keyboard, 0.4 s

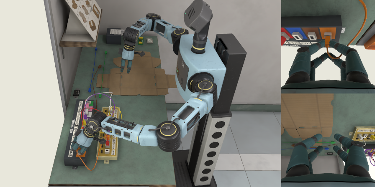R -52 991 1412, -15 99 -1, 2 0 -100, 29, tips 19 -22 131, 19 22 131, -19 22 131, -19 -22 131. L -255 1082 895, -49 87 8, -4 6 -100, 4, tips 19 8 128, 19 -12 130, -19 -5 129, -19 4 128. Base. Camera 1173, 2 64 77, 100 -4 0

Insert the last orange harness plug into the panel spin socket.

L> f11 s1 x4
